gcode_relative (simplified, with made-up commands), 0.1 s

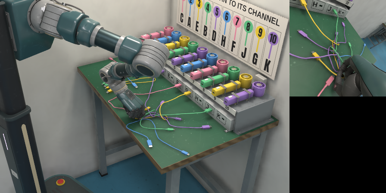R 271 -309 4, -1 7 -100, 21 -97 -7, 0, tips 18 46 104, 19 55 106, 7 45 63, -10 43 56, -22 42 51. Base. Camera -606 -1108 892, 64 54 -55, 64 -76 0

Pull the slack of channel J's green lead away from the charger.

G91 G1 X-3.7 Y-2.1 Z-0.1 A0.0 B0.2 C0.9 S0.0
